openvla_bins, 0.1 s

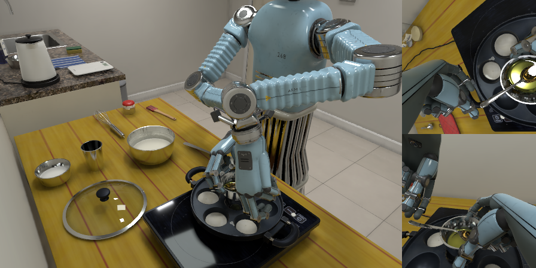R 90 132 793, 37 93 -2, -81 31 -50, 83, tips 16 35 127, 27 137 127, 7 132 127, -10 65 58, -22 62 51. L 154 136 689, 65 28 71, 18 -96 21, 42, tips 14 -68 129, 25 -126 128, 7 -126 128, -10 -63 64, -21 -62 56. Camera 1458, 0 -86 -52

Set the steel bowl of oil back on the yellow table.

125 121 132 128 128 128 161 128 128 128 128 128 128 128 128 128 128 128 128 128 128 128 135 128 119 127 126 134 104 128 128 128 128 128 128 128 128 128 128 128 128 128 128 128
